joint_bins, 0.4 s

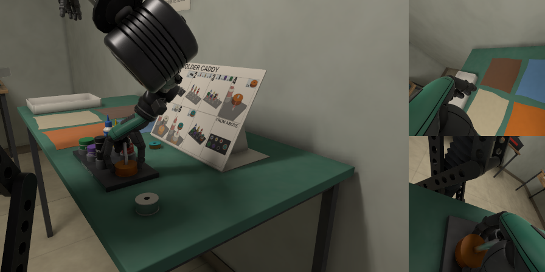R joints -30 44 4 109 79 -80 -102, 209 -289 36, 2 1 -100, -24 97 1, 48, tips 15 14 124, 24 78 125, 6 77 125, -10 43 56, -22 42 51. L joints 61 -17 -18 72 -8 -100 23, 596 -20 424, 0 0 -100, -100 0 0, 96, tips 15 12 123, 21 -106 124, 4 -106 125, -13 -107 122, -28 -104 102. Torso joints 418. Base. Camera -471 -507 334, 95 2 -30, 3 -100 0

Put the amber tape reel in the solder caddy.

129 128 127 126 128 129 127 90 127 125 128 128 130 128 128 130 128 128 128 128 128 128 128 128 128 128 128 128 128 128 255 128 128 128 128 128 128 128 128 128 128 128 128 128 128 128 128 128 128 128
